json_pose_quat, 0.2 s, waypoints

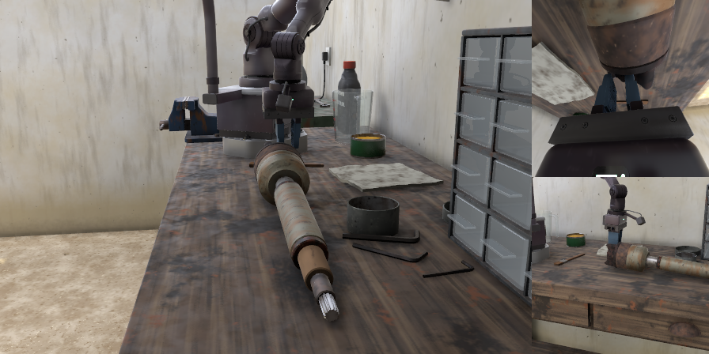R 223 -355 981, -4 7 -100, -87 -50 0, 17. Camera 626 -1290 1169, -42 87 -25, 90 43 -2
{"arm": {"position": [0.223, -0.355, 0.981], "rotation": [0.020, -0.865, 0.500, 0.036], "gripper": 0.017}}

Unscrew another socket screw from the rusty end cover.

{"arm": {"position": [0.223, -0.353, 0.978], "rotation": [-0.016, -0.863, 0.501, 0.061], "gripper": 0.000}}
